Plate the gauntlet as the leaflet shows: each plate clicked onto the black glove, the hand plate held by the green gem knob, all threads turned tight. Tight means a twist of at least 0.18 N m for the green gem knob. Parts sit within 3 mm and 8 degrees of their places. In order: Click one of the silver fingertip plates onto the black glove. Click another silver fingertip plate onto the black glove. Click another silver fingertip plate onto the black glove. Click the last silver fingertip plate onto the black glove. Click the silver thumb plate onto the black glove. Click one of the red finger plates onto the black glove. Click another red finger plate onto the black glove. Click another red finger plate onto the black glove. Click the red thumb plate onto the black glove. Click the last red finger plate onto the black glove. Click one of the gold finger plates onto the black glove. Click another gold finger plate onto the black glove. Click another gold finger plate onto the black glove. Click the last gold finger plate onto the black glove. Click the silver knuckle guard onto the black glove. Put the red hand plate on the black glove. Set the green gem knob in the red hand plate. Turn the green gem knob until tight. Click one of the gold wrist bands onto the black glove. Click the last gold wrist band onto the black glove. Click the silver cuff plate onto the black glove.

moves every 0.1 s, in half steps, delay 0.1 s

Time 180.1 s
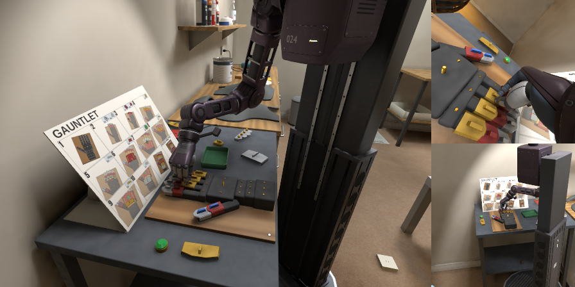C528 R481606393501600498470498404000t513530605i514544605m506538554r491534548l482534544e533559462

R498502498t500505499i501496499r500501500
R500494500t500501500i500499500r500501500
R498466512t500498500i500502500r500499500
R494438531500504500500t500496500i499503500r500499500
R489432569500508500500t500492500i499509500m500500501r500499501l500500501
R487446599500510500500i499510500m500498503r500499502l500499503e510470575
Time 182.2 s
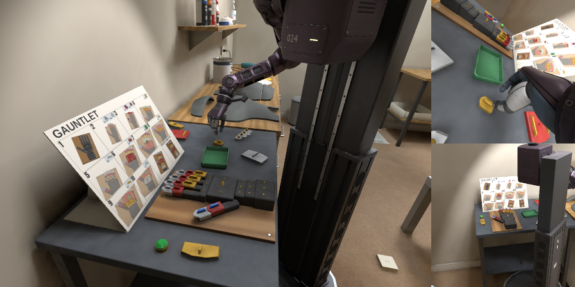C528 R506604474500600500443500418012t513522605i513556605m505536562r492534556l482533550e575529495

R502520500500500500500
hold
hold
hold
hold
hold
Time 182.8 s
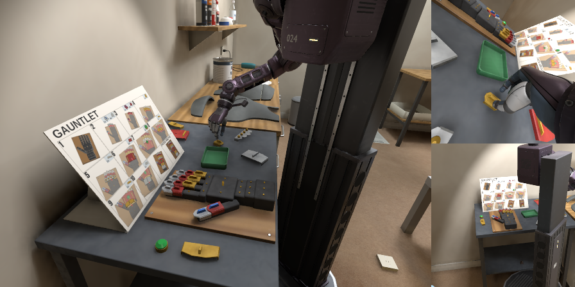C528 R506608474500600500443500418012t513522605i513556605m505536562r492534556l482533550e574531494

hold
hold
R499500496
R497500495
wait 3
R500514498t500506500i500495500
R501528496500502500500
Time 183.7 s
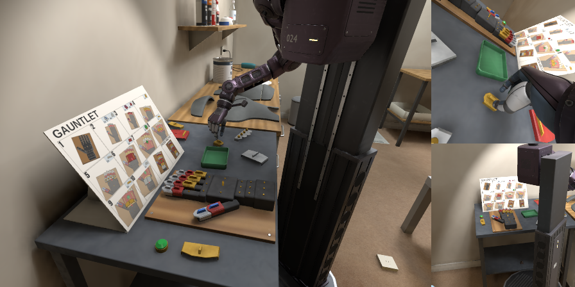C528 R506608474500600500443500418012t513522605i513556605m505536562r492534556l482533550e574531494

R501530496t499506500i500494500
R500520498t500506500i501494500
Rt500506500i501494500
Rt500506500i501494500
Ri500495500
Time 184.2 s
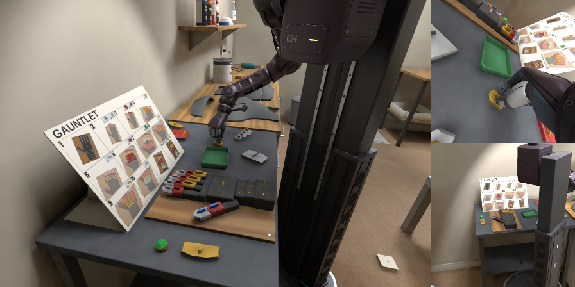C528 R506613474500600500443500418000t513531605i514548606m505537563r492534556l482533550e573534492

Rt501505498i501494498m500500499r500500499
Rt501509496i501491496m500500497r500500497l500500498
Ri501493497
Ri501496498m501500497l501500498
Ri501497498m501500497r500500498l501501498
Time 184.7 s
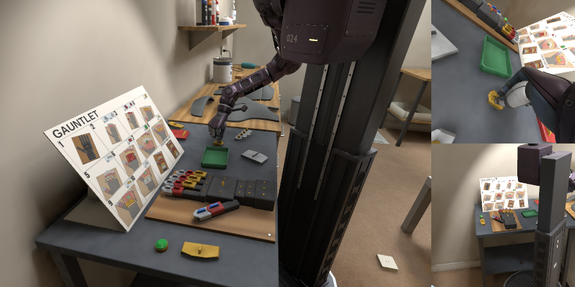C528 R506613474500600500443500418000t512530605i514544606m505537560r492533553l482533548e573534492

R498496498i501496498r500500498
R501476494500498500500i500496498m500500497r500500498l500500498
R502442490500494500500
R509418477500480500500i501496498m500500498r500501498l500500498e521466518
R516410458500462500500e522480504
